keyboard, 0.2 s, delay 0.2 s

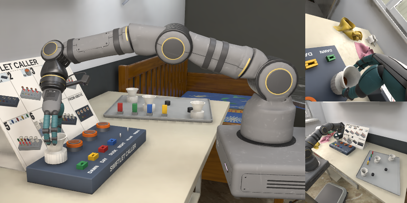R -238 286 781, -1 100 0, 3 0 -100, 54, tips 12 6 105, 20 73 106, 5 72 105. Base. Camera 395, 0 24 97, 100 -1 0

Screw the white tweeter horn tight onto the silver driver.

> d1 x17 thumb -1 1 0 index 0 -1 0
